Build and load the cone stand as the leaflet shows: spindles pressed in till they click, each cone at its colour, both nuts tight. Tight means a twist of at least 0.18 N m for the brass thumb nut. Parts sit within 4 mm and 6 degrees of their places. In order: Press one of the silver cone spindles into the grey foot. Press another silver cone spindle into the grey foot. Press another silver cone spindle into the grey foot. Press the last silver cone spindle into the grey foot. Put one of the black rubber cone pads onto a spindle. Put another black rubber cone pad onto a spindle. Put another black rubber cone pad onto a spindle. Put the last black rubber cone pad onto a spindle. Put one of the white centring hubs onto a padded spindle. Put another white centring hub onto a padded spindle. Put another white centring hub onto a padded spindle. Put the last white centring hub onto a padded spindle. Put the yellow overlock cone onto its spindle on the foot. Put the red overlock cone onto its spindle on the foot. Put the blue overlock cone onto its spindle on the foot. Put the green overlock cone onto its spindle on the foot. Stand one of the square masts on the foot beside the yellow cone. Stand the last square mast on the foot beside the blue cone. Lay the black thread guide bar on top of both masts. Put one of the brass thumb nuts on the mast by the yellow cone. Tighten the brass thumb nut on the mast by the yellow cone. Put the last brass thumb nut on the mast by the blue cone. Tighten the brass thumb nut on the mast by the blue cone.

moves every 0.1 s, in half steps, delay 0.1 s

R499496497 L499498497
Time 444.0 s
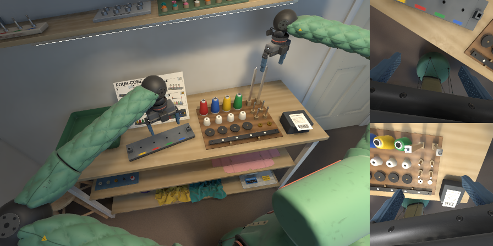C549 R597637449500600500589500545110e702608383 L462649368500600500589500545110e387613269

R494496490
R484496480
R469496465
R455496450e477478508
R442496436e470472509
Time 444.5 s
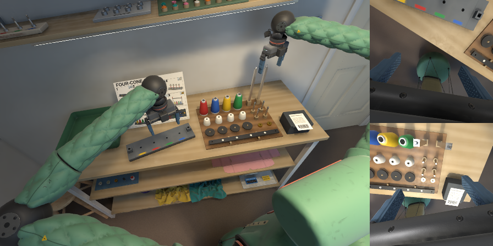C549 R592637444500600500589500545110e701608384 L463649368500600500589500545110e387613269

R436496430e465470510
R433498427e462468511
R433496427e457466511
R433496427e455464512
R433496427e450464511
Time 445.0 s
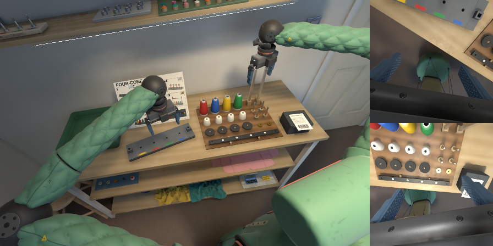C549 R572637423500600500589500545110e691597385 L462649368500600500589500545110e387613269

R433496427e448462512
R433498427e446462511
R442498436e447466509
R453498449e454474509
R470496467e467484507
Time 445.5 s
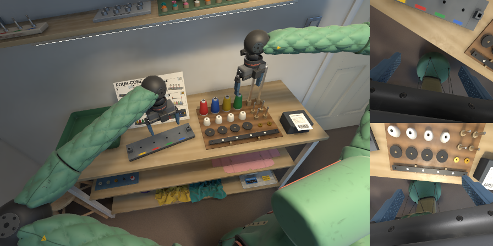C549 R556637407501600500589499545110e681588386 L462649368500600500589500545110e387613269

R484496480
R494496490
R500498496
hold
hold
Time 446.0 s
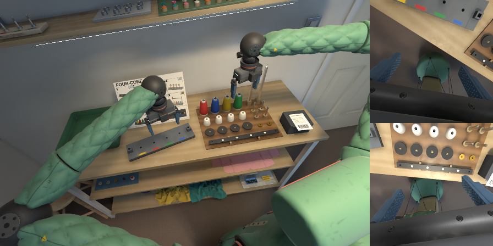C549 R553637404500600500589500545110e678586386 L462649368500600500589500545110e387613269

hold
hold
R501496498
R502494496
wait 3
R501492498e492494507 L501492498e501498507
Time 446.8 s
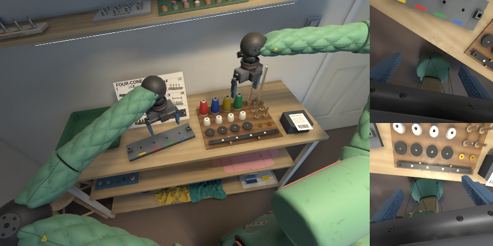C549 R553636403500600500589500545110e678586386 L462649368500600500589500545110e387613269

R501480498e492482507 L501480498e501486507
R500466496e491468509 L502466496e501472507
R500454496e489460508 L502454496e501464507
R502444496e490460506 L499444497e502460508
R501448498e490460506 L501448498e501462510
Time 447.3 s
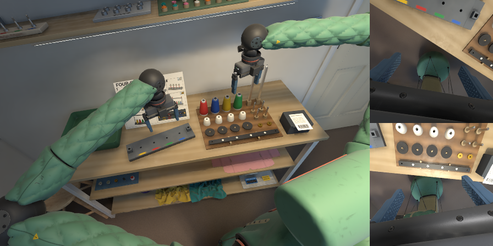C549 R553626403500600500589500545110e678577385 L462639368500600500589500545110e387604269

R501460498e491462509 L501460498e500466509
R501462498e491462509 L501462498e500466509
R501458498e489462508 L501458498e501464507
R499456497e489462508 L501456498e501464507
R500462496e489464508 L500460496e500468509
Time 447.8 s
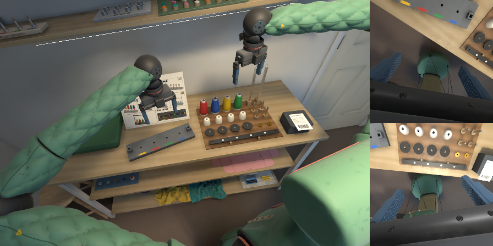C549 R553617403500600500589500545110e678568385 L462629368500600500589500545110e387595269

R502472496e491464509 L502470496e498470508
R501486498e491480509 Le498484508
hold
hold
hold
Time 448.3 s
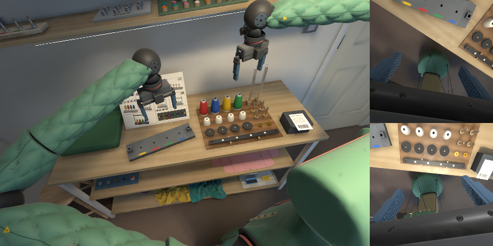C549 R553612403500600500589500545110e678561386 L462625368500600500589500545110e387589269

hold
hold
R502496496 B495495499
B487487498
B479479497
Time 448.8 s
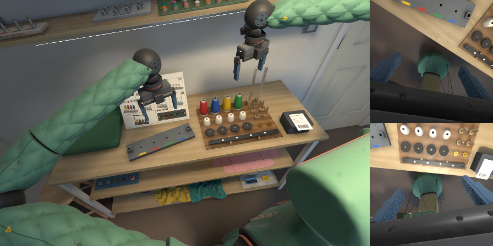C549 R555612402501600500589500545110e682561384 L465625367500600500589500545110e391588268

B471471495
B466465494
B460459493
B457456492
B457456492
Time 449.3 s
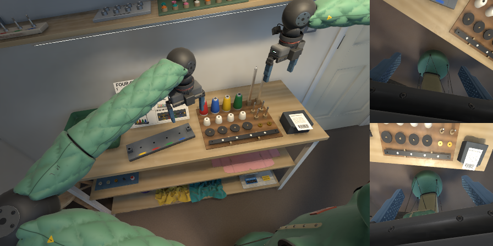C549 R588612394500600500590500543110e712561373 L496624361500600500590500543110e418588264

B456456492
B459459493
B464464493
B471470494
L494500499 B479478496
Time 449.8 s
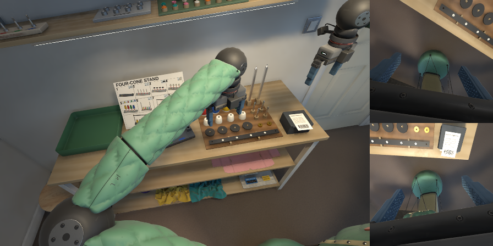C549 R618612385500600500591500541110e738561362 L526624354499600500591501540110e442588259

B486486498
hold
hold
hold
hold
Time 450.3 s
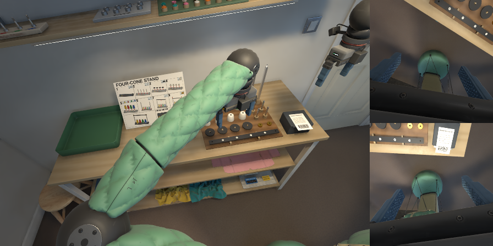C549 R623612383500600500592500540110e747561358 L531625353500600500592500540110e451589258

hold
hold
hold
hold
L505500512500502500500
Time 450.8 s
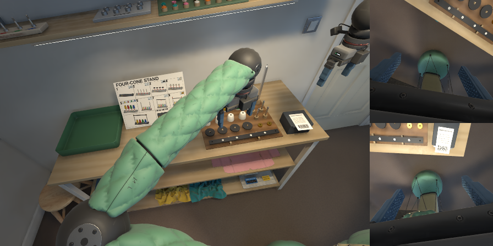C549 R624612382500600500592500540110e748561358 L532624352500600500592500540110e451588258

L517502528500504500500
L531504551500508500500
L544508573500512500500
L551510585500514500500e542496594
L550510587502514501500e547494592
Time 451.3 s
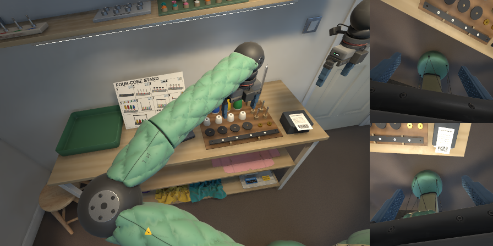C549 R624612383500600500592500540110e748561358 L539626366500600499594500533110e456588270

L548510586503514499500e548500591
L548510586503516499500
L547510585502516501500
L546510582502514501500
L541508571501512498500e551510574
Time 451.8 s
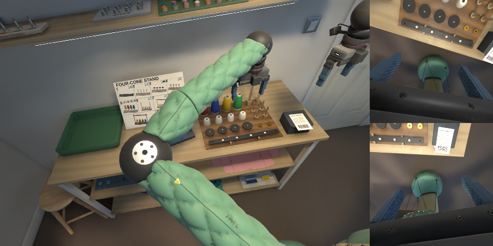C549 R624612383500600500592500540110e748561358 L554630393500600499598500518110e472587298

L532506554501510498500
R498496495 L517502532
L507498513502502501500
L501496503
hold
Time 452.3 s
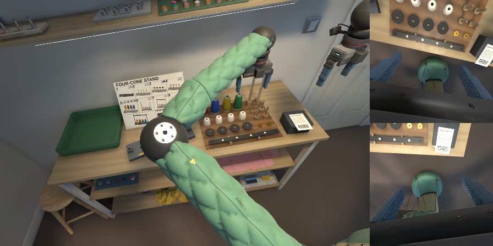C549 R624612383500600500592500540110e748561358 L559632402500600499599500513110e479587305

hold
hold
L499496497
hold
L498494495
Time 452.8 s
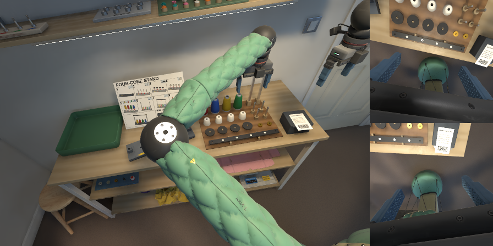C549 R624612383500600500592500540110e748561358 L560632402500600500599500513110e479587305

L499492493
hold
hold
L499500497500500500460
L505510503500500500460
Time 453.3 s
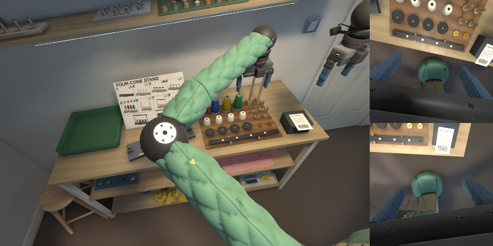C549 R624612383500600500592500540110e748561358 L560631402500600500599500513110e479587305

L512524511500500500460
L522548522500500500460
L533568532501500498460e528532545
L536578538502500501460e534536551
L540578538502500501465e535548556
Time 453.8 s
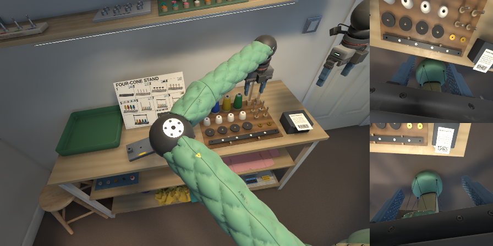C549 R624612383500600500592500540110e748561358 L567646409500600500599500513038e484593314

L539580537e536550554
L539582537e539550554
L538580539e542550553
L538580539e544550552
L540580538e545554550
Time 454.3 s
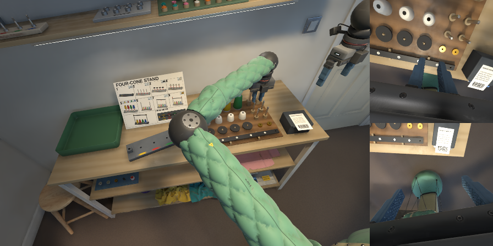C549 R624612383500600500592500540110e748561358 L578670421500600499599500513025e494604326

L539578537e548556549
L533566532e545550543
L523550524e538542535
L516528513
L507512504
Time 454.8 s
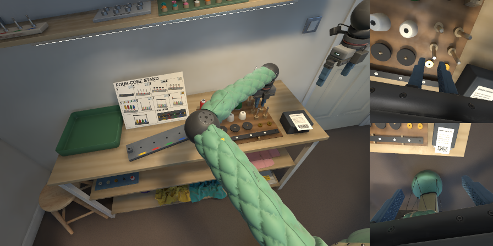C549 R624612383500600500592500540110e748561358 L586686429500600499599500513025e502613334

L503502499
hold
hold
hold
hold
L499512497
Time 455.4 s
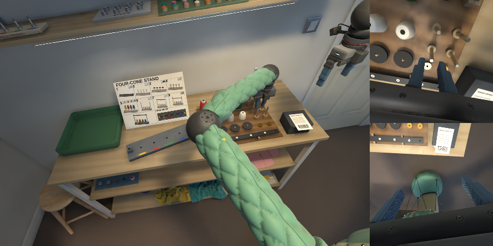C549 R624612383500600500592500540110e748561357 L587687430500600500599500513025e503614335

L499530497
L500550500
L500560500e511540513
L499550497e513536514
L497530496e509528509
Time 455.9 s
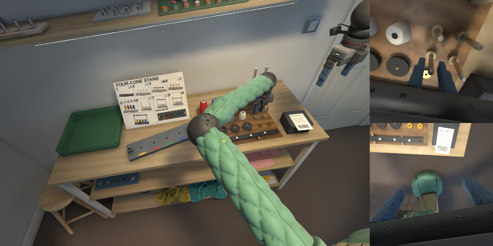C549 R624612383500600500592500540110e748561358 L587700430500600500599500513025e504621337

L499512497e508518507
L499500497
hold
L499496497500500500475
L499496497
hold
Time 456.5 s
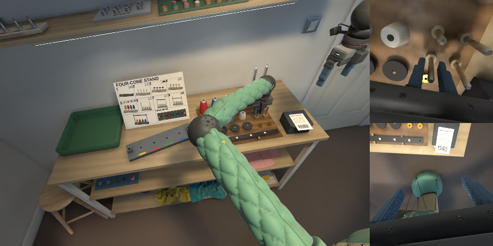C549 R624612383500600500592500540110e748561358 L587702430500600500599500513025e504622337

hold
hold
hold
hold
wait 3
L499482497
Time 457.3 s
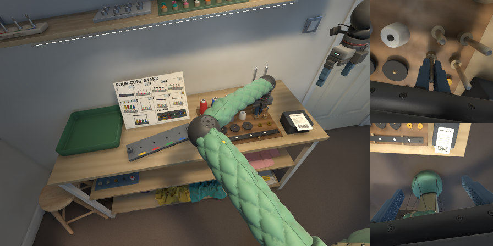C549 R624612383500600500592500540110e748561358 L587702430500600500599500513009e504622337

L497468496
L495464497
L488466493
L467474489
L445484483e471500482
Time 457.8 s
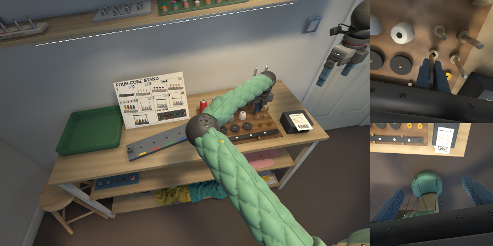C549 R624612383500600500592500540110e748561358 L585695429500600500599500513009e502619336

L422490475e456500471
L406490471e443504459
L400490470e440508455
L400492470500498500500e445506456
L398492469e446506454
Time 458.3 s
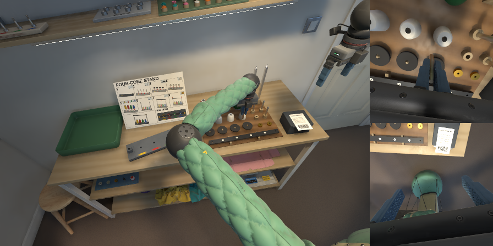C549 R624612383500600500592500540110e748561357 L558693422500600500599500514009e483617321

L398492469e448510453
L398494469498498499500e451510452
L398494469e454514454
L398494469e457510453
L397494468499498502500e460510453
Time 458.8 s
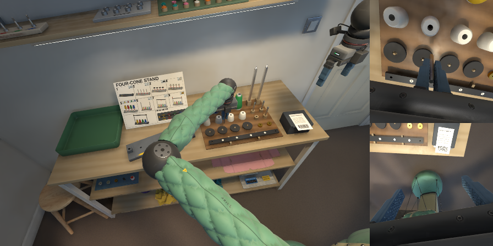C549 R624612383500600500592500540110e748561357 L530692415501600500599499515009e468617305

L398492469e463508452
L401492468e464512453
L400492470502498501500e466514454
L398494469e469510453
L397494468500498500500e472508455
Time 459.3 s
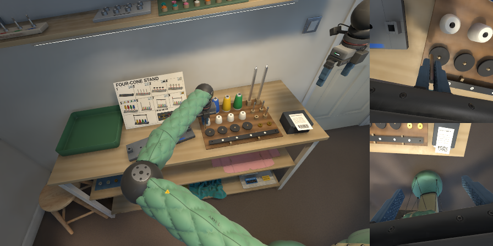C549 R624612383500600500592500540110e748561357 L502691407500600500599500517009e456618289

L398494469e475514459
L400494470e479512463
L400496470e481512464
L400496470500498500500e482516467
L403496469e484516471
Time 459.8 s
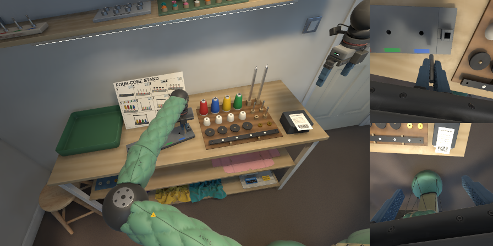C549 R624612382500600500592500540110e748561358 L473690399501600500598499518009e448620275

L400496470e488510473
L397498471499498502500e490512476
L398498473e493514484
L397500475e494514485
L399504476e497514494
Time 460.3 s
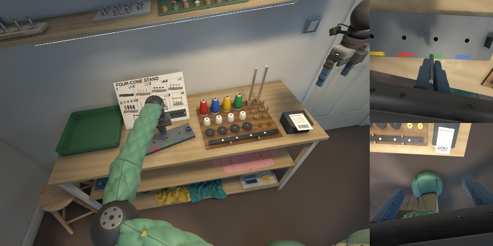C549 R623612382500600500592500540110e748561358 L445691392501600500598499519009e444622265

L400506479e499516497
L407508483e502518505
L413510484e503518515
L430510486
L446506491
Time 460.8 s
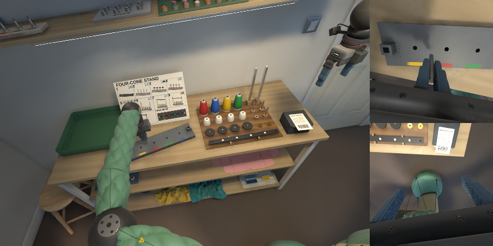C549 R623612382500600500592500540110e748561358 L419694388501600499598499519009e443625263

L464502494502498501500
L476500494
L485500494
L493498496
L498498499
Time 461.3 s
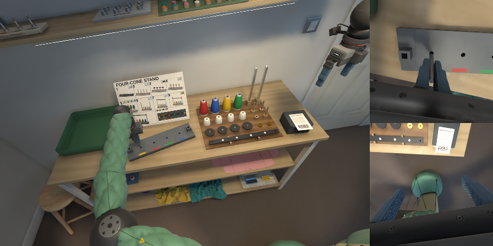C549 R623612382500600500592500540110e748561358 L412696387501600500598499519009e443627263

hold
hold
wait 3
L507496499
hold
L504494500
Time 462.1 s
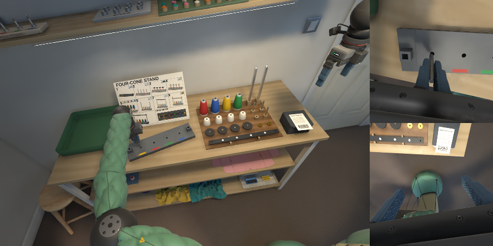C549 R623612382500600500592500540110e748561358 L413696387500600500598500520009e443627263

hold
hold
L505506496
L505516496
L504518497
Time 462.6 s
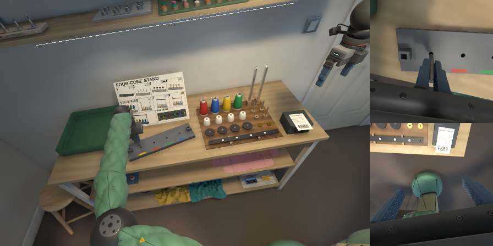C549 R623612382500600500592500540110e748561358 L413697387500600500598500520009e443628263

L503518499e507508520
L503518499
L504518497
L504516497
L503512499
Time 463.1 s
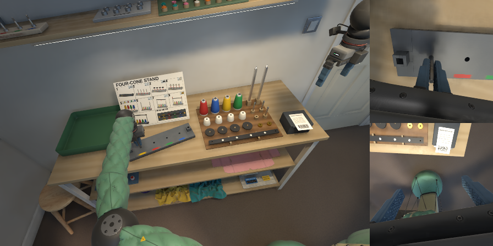C549 R623612382500600500592500540110e748561358 L413703387500600500598500520009e443629264

L503508499
L503500499
L503494499
L504488497
hold
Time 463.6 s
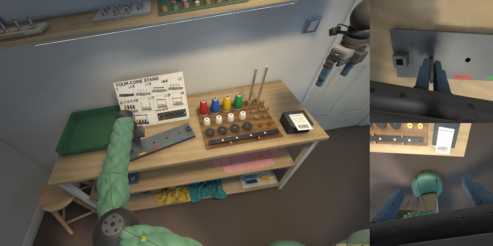C549 R623612383500600500592500540110e748561358 L413703387500600500598500520009e443629264

hold
hold
hold
hold
L503492499
L503496499500500500514
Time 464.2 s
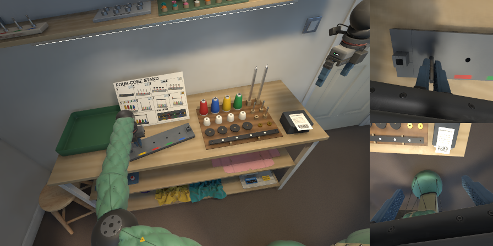C549 R623612382500600500592500540110e748561357 L413703387500600500598500520009e443629263

hold
hold
hold
hold
hold
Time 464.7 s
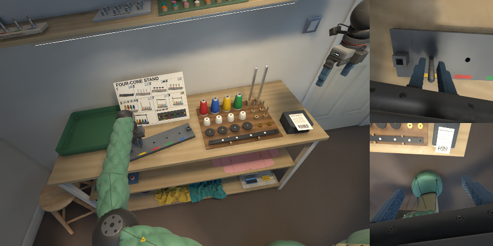C549 R623612382500600500592500540110e748561358 L413703387500600500598500520023e443630264

L504496497
hold
hold
L503480499
L503462499
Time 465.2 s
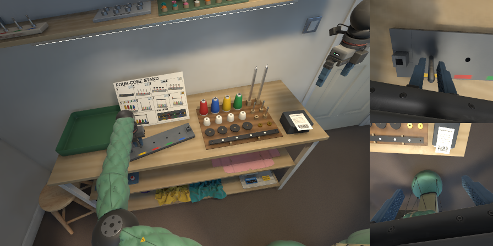C549 R623612382500600500592500540110e748561358 L413702387500600500598500520023e443629263

L503446499e507484516
L504440497500500500503e507480516
L511448501e508486518
L520464504e508492523
L541474513
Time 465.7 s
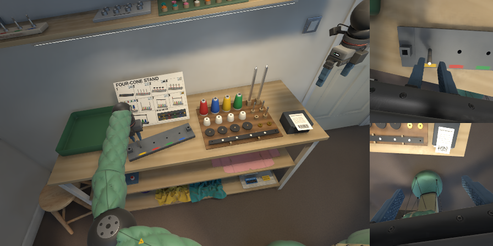C549 R623612382500600500592500540110e748561358 L415690387500600500598500519026e443624263

L563476523
L582476529
L593474531e515488538
L599474532e518484542
L601476533e520488547
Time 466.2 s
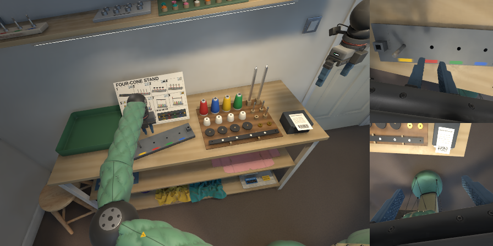C549 R623612382500600500592500540110e748561358 L434685394500600500598500519026e444621266

L598480534e521496553
L600480535e523494554
L599482532500502500500e525494555
L602482534e528490557
L601484533
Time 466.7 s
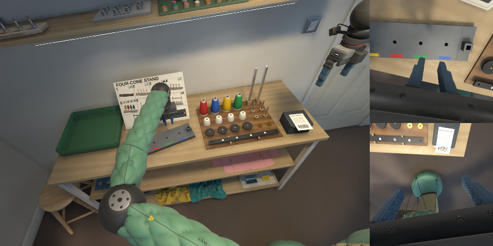C549 R623612383500600500592500540110e748561358 L462680403500600500598500519026e449617276

L599486532
L599492532500502500500e532500561
L602494534e538494567
L601494533e539498565
L599498532501502498500e539506565
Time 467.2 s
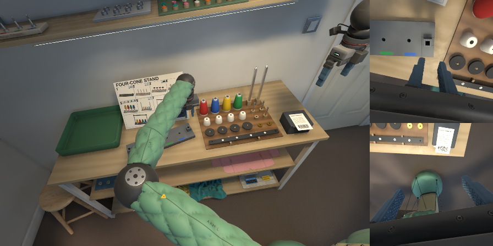C549 R624612383500600500592500540110e748561358 L492678414499600500598501518026e458613291

L602500531e543506567
L600502530500502500500e547502567
L599502532e551506569
L599502532500502500500e552510567
L597504531e555510567
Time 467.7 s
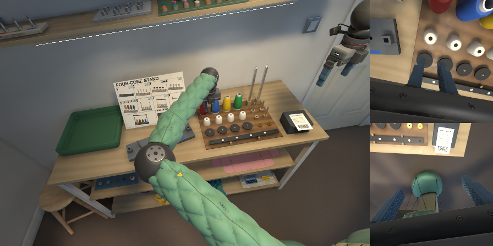C549 R624612383500600500592500540110e748561357 L520679423499600500599501516026e470612307

L599504532501502498500e557510566
L599504532e562510566
L599502532
L597502531502502501500
L598504529e569514561
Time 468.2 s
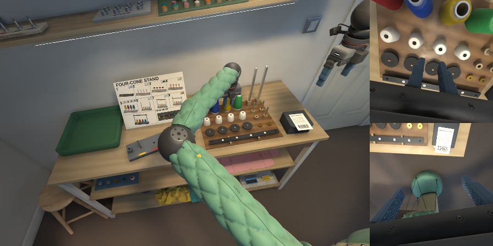C549 R624612383500600500592500540110e748561357 L548681432500600500599500514026e486613322

L596506528e574514561
L596506528501502498500e576518560
L598510529e580518558
L593514526500502500500
L582514520
